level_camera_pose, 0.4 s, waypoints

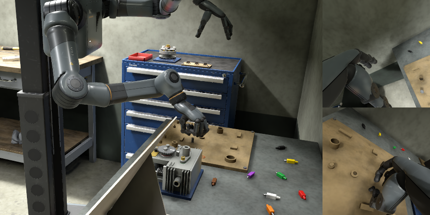R 137 499 1170, 0 100 1, 85 0 -52, 7, tips 17 30 107, 25 62 109, 6 44 75, -13 40 66. L 211 160 1392, 0 100 0, -100 0 9, 96, tips 17 13 122, 29 -106 123, 6 -107 125, -18 -107 121. Base. Camera 522, 1 32 95, 100 -4 0
R534625542500600501585500448007t500500500i500500500m500500500r500500500 L553540598500600500400500509096t500500500i500500500m500500500r500500500 B500500500

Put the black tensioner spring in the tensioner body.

R534628542500600501585500448007m500500499
